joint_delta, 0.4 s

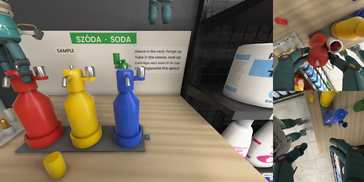R joints 113 47 -65 106 113 -99 98, 366 -36 365, -1 1 -100, 98 -18 -1, 59, tips 0 -39 145, 12 38 147, -12 37 147. L joints 112 79 -104 98 -72 76 -82, 479 327 236, 0 1 -100, -48 -88 -1, 41, tips 0 29 144, 12 -29 146, -12 -29 146. Torso joints 472. Base. Camera 199 -1 302, 93 -1 -37, -1 -100 0

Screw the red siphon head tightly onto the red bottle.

R503500501498500498500501t500500500i500500500m500500500 L490498504500496497415485t500472490i500523493m500522494 B500500500
